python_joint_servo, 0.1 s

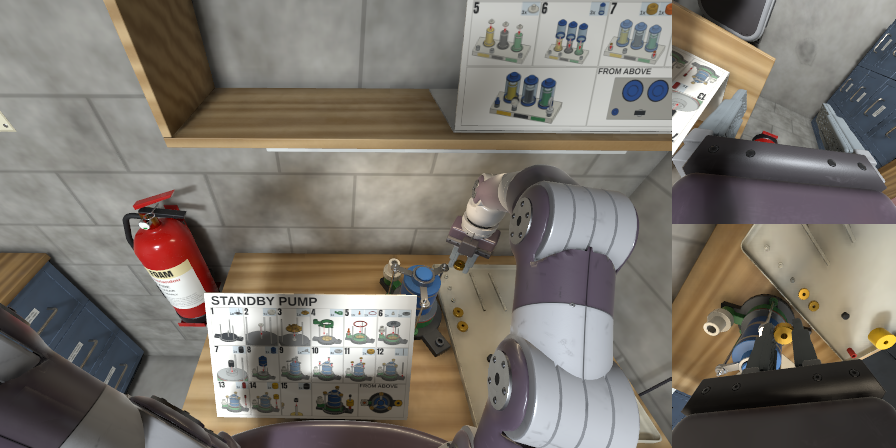R joints 14 22 22 82 0 53 -162, 483 -295 197, 2 0 -100, -53 -85 -1, 24. L joints 69 -11 25 134 0 32 -52, 136 386 178, 0 -1 -100, -30 95 -1, 94. Torso joints 768. Base. Camera 23 1 769, 72 1 -69, 1 -100 0
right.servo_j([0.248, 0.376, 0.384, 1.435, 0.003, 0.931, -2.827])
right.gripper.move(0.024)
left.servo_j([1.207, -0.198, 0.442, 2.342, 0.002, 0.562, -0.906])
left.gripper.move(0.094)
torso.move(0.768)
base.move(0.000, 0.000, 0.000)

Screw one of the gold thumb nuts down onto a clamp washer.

right.servo_j([0.192, 0.384, 0.374, 1.420, 0.004, 0.956, -2.858])
right.gripper.move(0.000)
left.servo_j([1.207, -0.198, 0.441, 2.343, 0.004, 0.562, -0.908])
